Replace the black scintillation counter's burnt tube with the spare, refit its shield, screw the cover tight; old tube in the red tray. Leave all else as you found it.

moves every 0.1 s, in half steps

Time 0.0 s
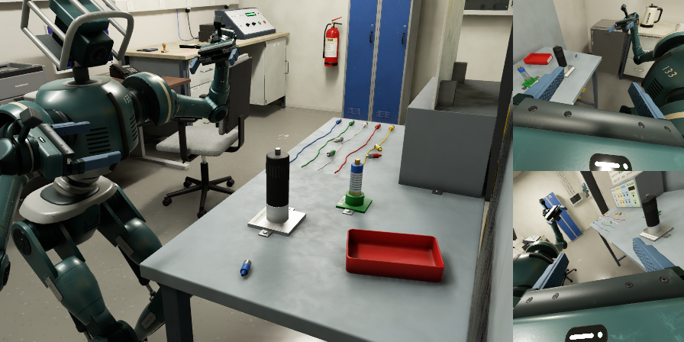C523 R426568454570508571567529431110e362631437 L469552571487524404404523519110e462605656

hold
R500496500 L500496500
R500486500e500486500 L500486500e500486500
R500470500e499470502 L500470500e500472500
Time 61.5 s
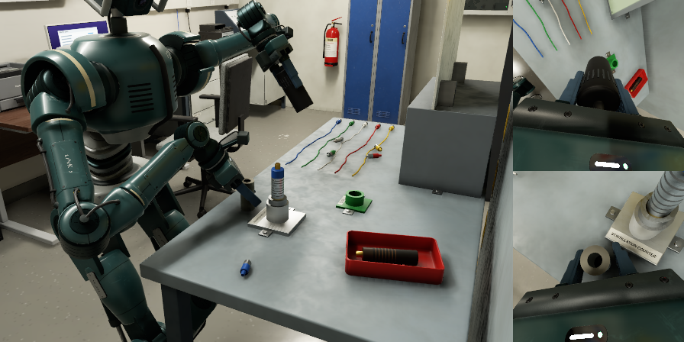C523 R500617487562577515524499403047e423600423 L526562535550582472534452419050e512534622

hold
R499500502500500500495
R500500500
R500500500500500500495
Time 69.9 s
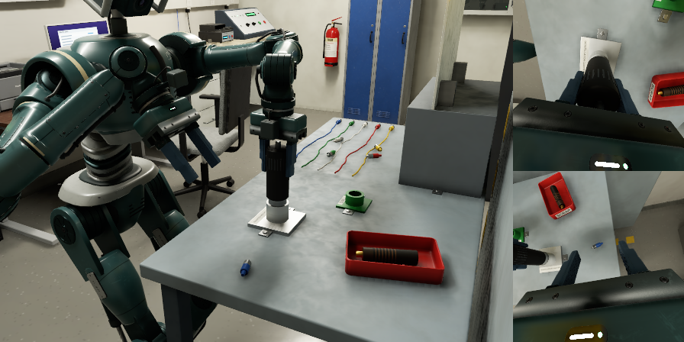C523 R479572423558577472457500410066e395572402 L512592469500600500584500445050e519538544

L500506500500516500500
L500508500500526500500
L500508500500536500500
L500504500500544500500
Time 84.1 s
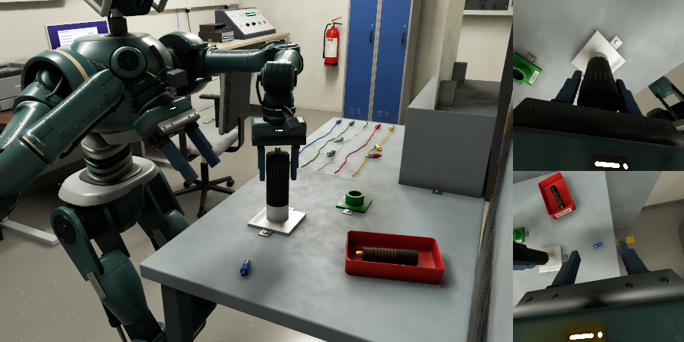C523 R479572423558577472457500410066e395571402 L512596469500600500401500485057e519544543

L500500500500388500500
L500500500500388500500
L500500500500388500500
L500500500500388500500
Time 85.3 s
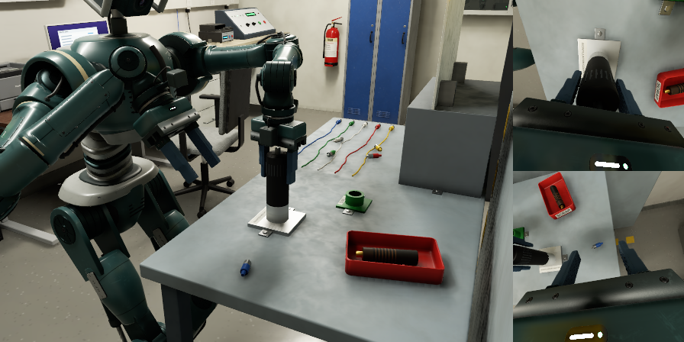C523 R479572423558577472457500410066e395571402 L512596469500600500584500446057e519539544

L500500500
L502500501500496500500
L502500501500500500479
L500500500
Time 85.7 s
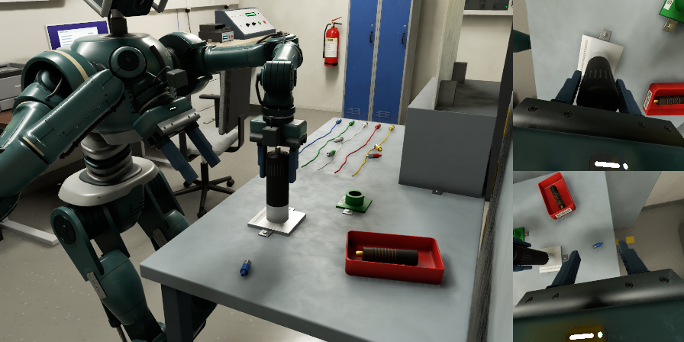C523 R479572423558577472457500410066e395571402 L512596469500600500590500456056e519539544

hold
hold
L501500498500508500500
L501500498500546500500
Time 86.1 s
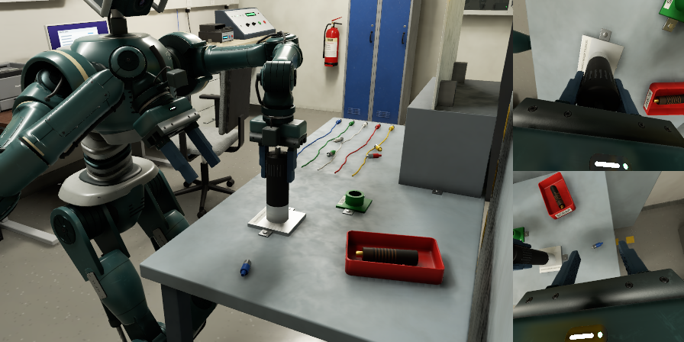C523 R479572423558577472457500410066e395571402 L512596469500600500589500454050e519539544

L501500498500586500500
L501500498500606500500
L501500498500612500500
L501500498499614502500
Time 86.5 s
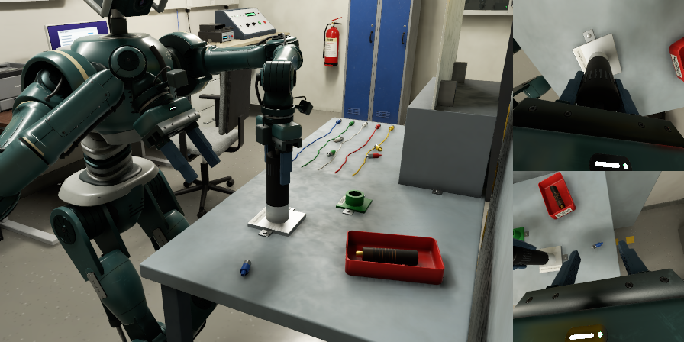C523 R479572423558577472457500410066e395571402 L512596469500600500539500408050e519541544

L501500498499612502500
L501500498499614502500
L501500498499614502500
L501500498500612500500
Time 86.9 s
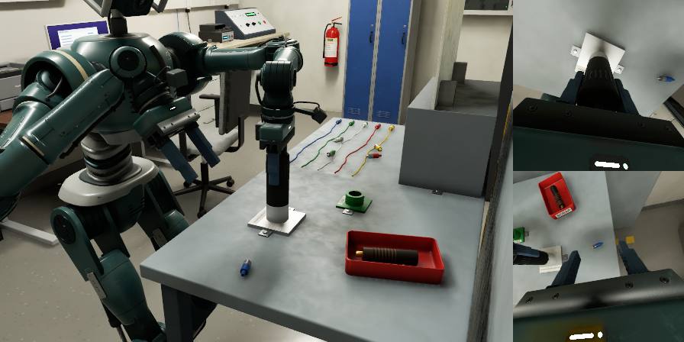C523 R479572423558577472457500410066e395571402 L512596469500600500460500409050e519542544

L501500498500612500500
L501500498500614500500
L501500498500612500500
L501500498499612502500
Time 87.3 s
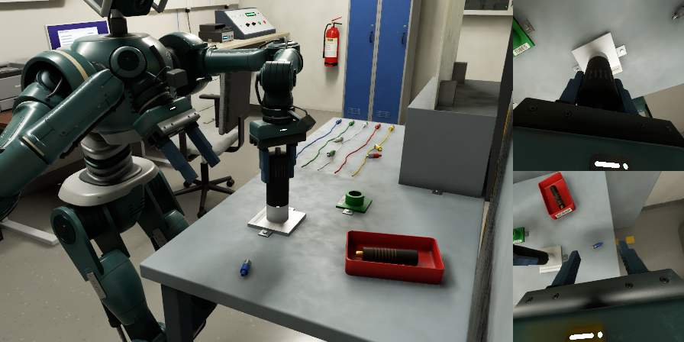C523 R479572423558577472457500410066e395571402 L512596469500600500406500466050e519543544

L501500498499614502500
L501500498500614500500
L501500498502614501500
L501500498502612501500
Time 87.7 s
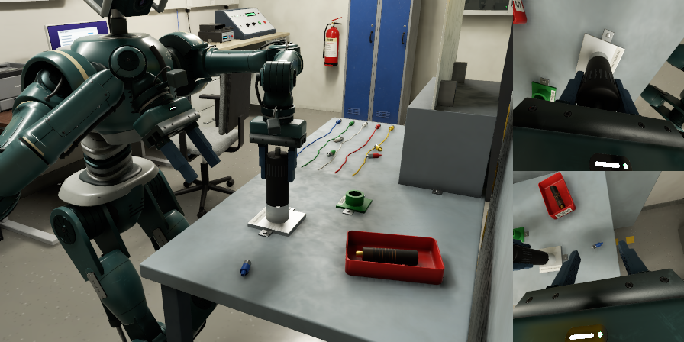C523 R479572423558577472457500410066e395571402 L512596469500600500411500545050e519545544

L501500498499612502500
L501500498499612502500
L499500497499612502500
L499500497501614503500
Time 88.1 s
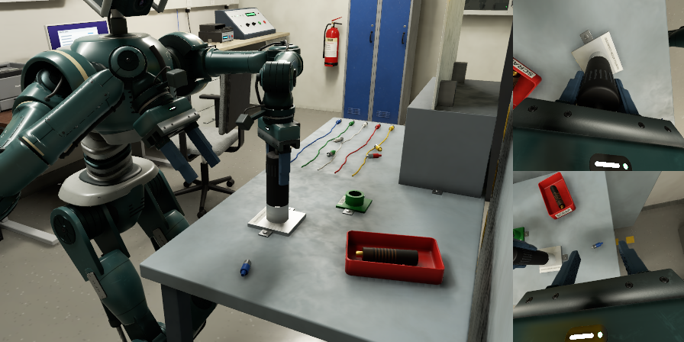C523 R479572423558577472457500410066e395571402 L512596469500600500471501596050e520545544

L499500497501614503500
L501500498501614503500
L501500498502612501500
L501500498500612500500
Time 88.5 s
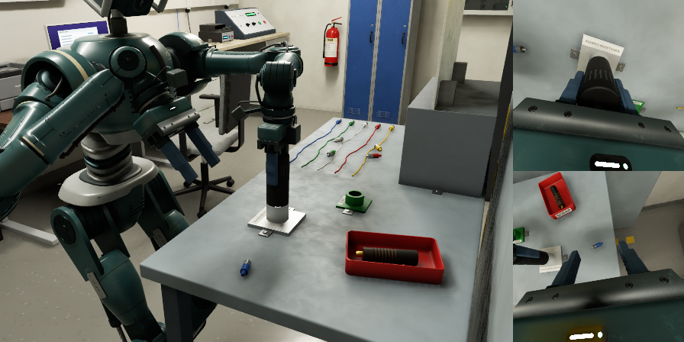C523 R479572423558577472457500410066e395571402 L512596469500600500550500587050e520546544

L501500498500612500500
L501500498500614500500
L501500498500606500500
L501500498500568500500
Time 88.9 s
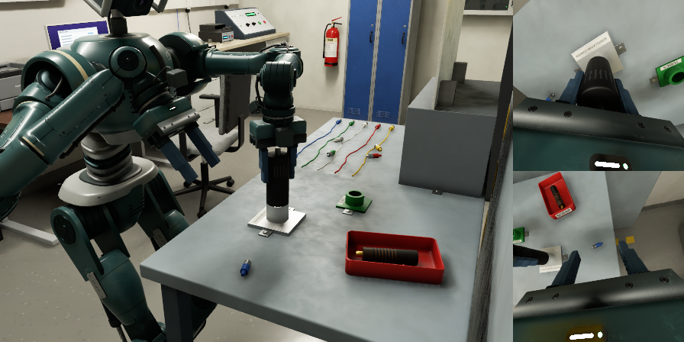C523 R479572423558577472457500410066e395571402 L512596469500600500597500525050e520547544

L501500498500528500500
hold
hold
L501500498500500500510
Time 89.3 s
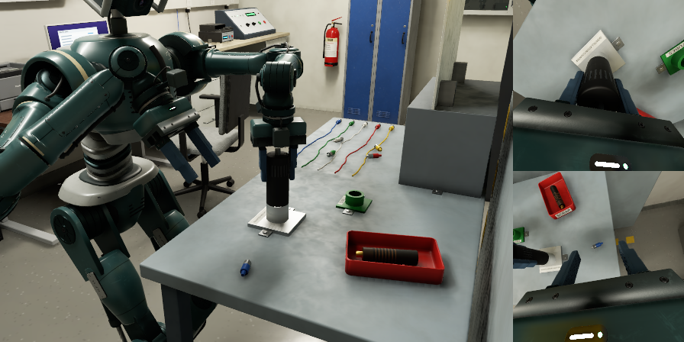C523 R479572423558577472457500410066e395571402 L512596469500600500599500513050e520547544

L501500498500500500508
hold
hold
L499500502502492501500
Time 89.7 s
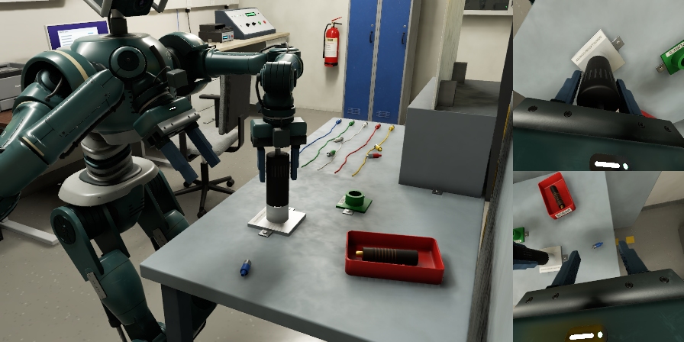C523 R479572423558577472457500410066e395571402 L512596469500600499599500513058e520547543

L500500500502454501500
L500500500500412500500
L500500500500390500500
L500500500500388500500
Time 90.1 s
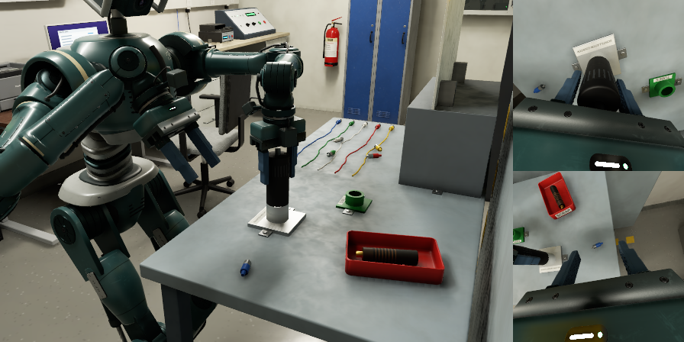C523 R479572423558577472457500410066e395571402 L512596469500600500579500562058e519547543

L500500500501386498500
L500500500501386498500
L500500500500386500500
L500500500500388500500
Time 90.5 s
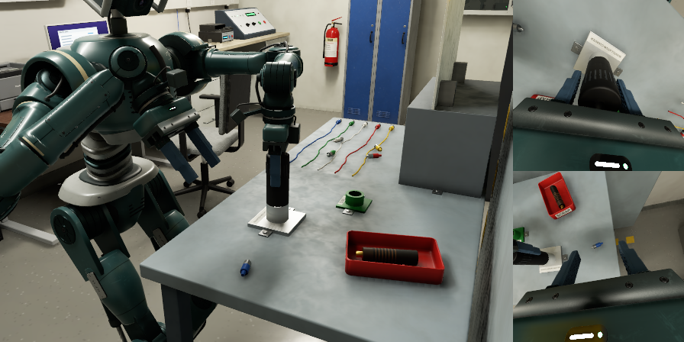C523 R479572423558577472457500410066e395571402 L512596469500600500508500600058e519546543

L500500500500386500500
L500500500500386500500
L500500500500386500500
L500500500501386498500
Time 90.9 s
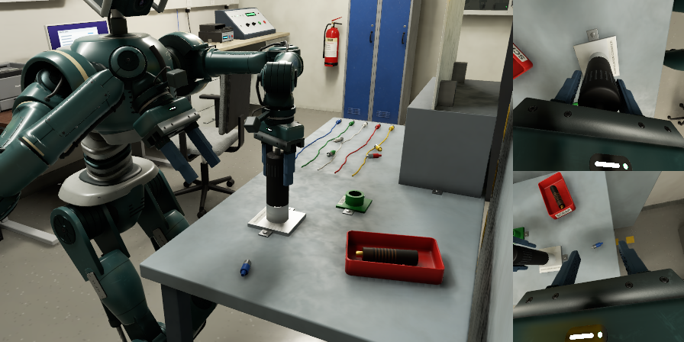C523 R479572423558577472457500410066e395571402 L512596469500600500432500573058e519546543

L500500500501386498500
L500500500500386500500
L500500500500388500500e499488502
L500500500500386500500
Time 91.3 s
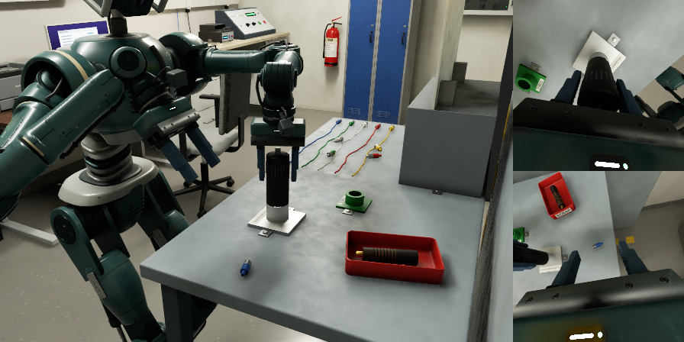C523 R479572423558577472457500410066e395572402 L512596469500600500400500500058e519544543

L500500500500386500500
L500500500500394500500
L500500500500432500500
hold
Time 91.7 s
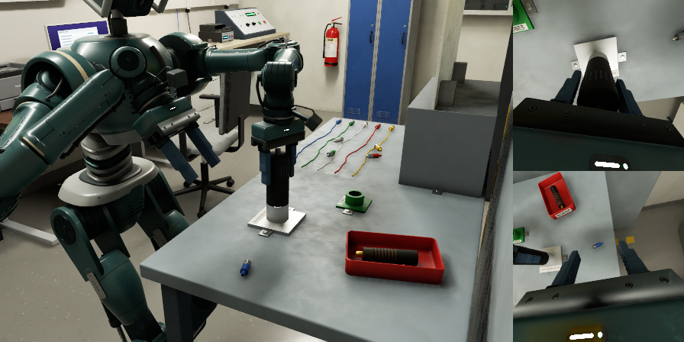C523 R479572423558577472457500410066e395572402 L512596469500600500424499435058e519543544

hold
L500500500500500500479
hold
hold
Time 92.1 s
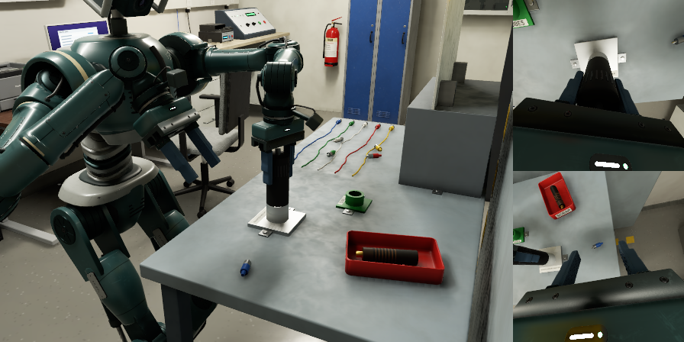C523 R479572423558577472457500410066e395572402 L512596469500600500425499433050e519543544

hold
L500500500500508500500
L500500500500546500500
L500500500500588500500
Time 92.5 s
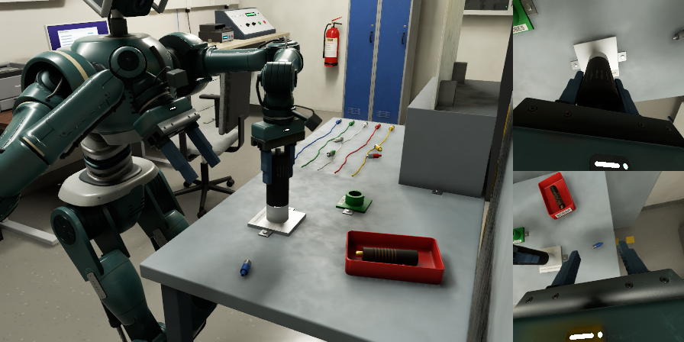C523 R479572423558577472457500410066e395572402 L512596469500600500417500444050e519543544

L500500500500610500500
L500500500500614500500
L500500500500614500500
L500500500500614500500
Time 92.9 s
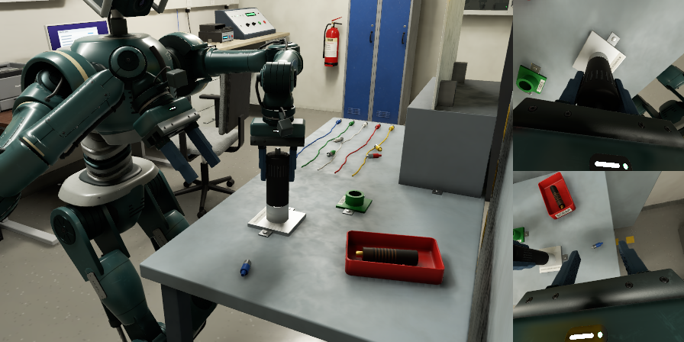C523 R479572423558577472457500410066e395572402 L512596469500600500402500522050e519544543

L500500500499614502500
L500500500499612502500
L500500500499614502500
L501500498499614502500
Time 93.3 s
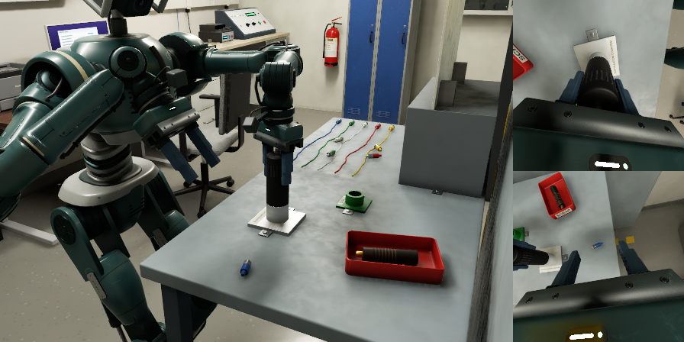C523 R479572423558577472457500410066e395572402 L512596469500600500450500587050e519545543

L501500498499614502500
L501500498499612502500
L501500498499602502500
L501500498501590503500
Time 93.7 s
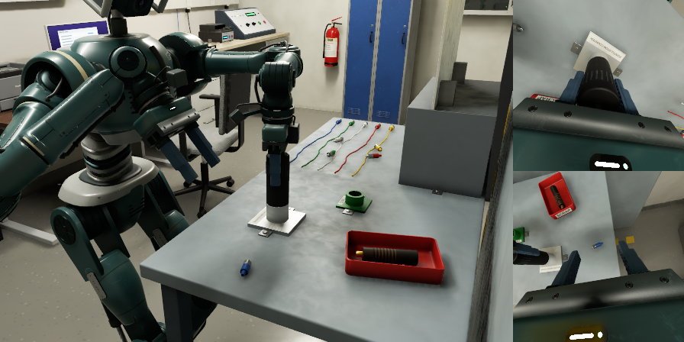C523 R479572423558577472457500410066e395572402 L512596469501600500526500597050e520546544

L501500498501576503500
L501500498502566501500
L500500500500562500500
L498500499500558500500
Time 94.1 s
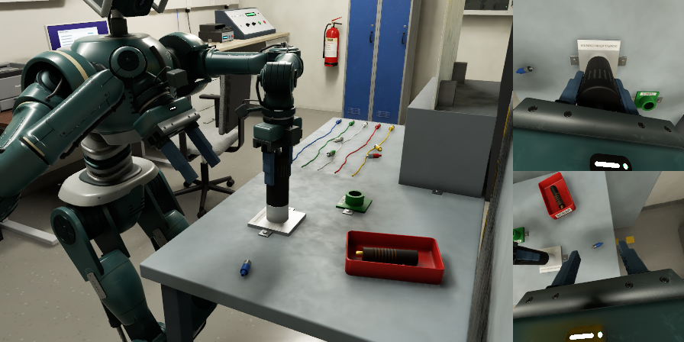C523 R479572423558577472457500410066e395572402 L512596469500600500568500574050e520546543

L498500499500538500500
hold
hold
L500500500500530500500
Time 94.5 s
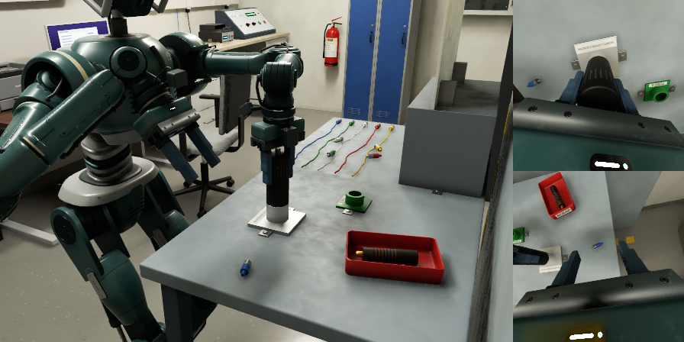C523 R479572423558577472457500410066e395572402 L512596469500600500579500562050e519547543

L500500500500556500500
L500500500500566500500
L500500500500560500500
L500500500500538500500
